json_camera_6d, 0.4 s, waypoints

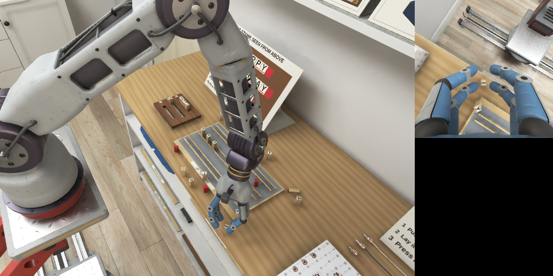R 50 234 832, -20 91 36, -91 -31 28, 21, tips 18 -18 147, 18 19 147, -18 18 147, -18 -19 147. Base. Camera 834, 1 -70 -72
{"arm": {"position": [0.050, 0.234, 0.832], "rotation": [-0.367, 0.277, -0.888, -0.909, -0.308, 0.280], "gripper": 0.021, "thumb": [0.018, -0.018, 0.147], "index": [0.018, 0.019, 0.147], "middle": [-0.018, 0.018, 0.147], "ring": [-0.018, -0.019, 0.147]}, "base": [0.000, 0.000, 0.000]}

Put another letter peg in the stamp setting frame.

{"arm": {"position": [0.050, 0.252, 0.847], "rotation": [-0.376, 0.273, -0.886, -0.906, -0.308, 0.290], "gripper": 0.021, "thumb": [0.018, -0.018, 0.147], "index": [0.018, 0.019, 0.146], "middle": [-0.018, 0.018, 0.147], "ring": [-0.018, -0.019, 0.147]}, "base": [0.000, 0.000, 0.000]}
